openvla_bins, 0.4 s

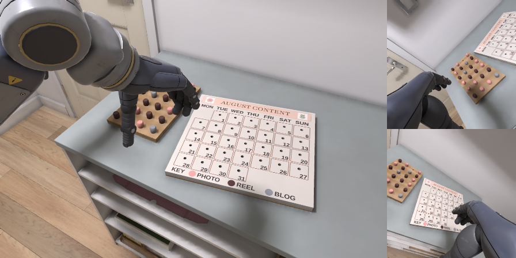R -61 -17 449, 3 71 70, 63 -56 54, 92, tips 15 -12 123, 19 106 124, 4 84 123, -13 90 122, -28 98 105. L -304 -157 665, 3 71 70, -63 56 -54, 96, tips 15 12 123, 21 -106 124, 4 -106 125, -13 -107 122, -28 -104 102. Base. Camera 1353, -3 -71 -70

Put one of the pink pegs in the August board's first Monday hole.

128 128 128 128 128 128 191 128 128 128 127 128 128 129 113 103 130 108 91 131 95 91 128 128 128 128 128 128 255 128 128 128 128 128 128 128 128 128 128 128 128 128 128 128 128 128 128
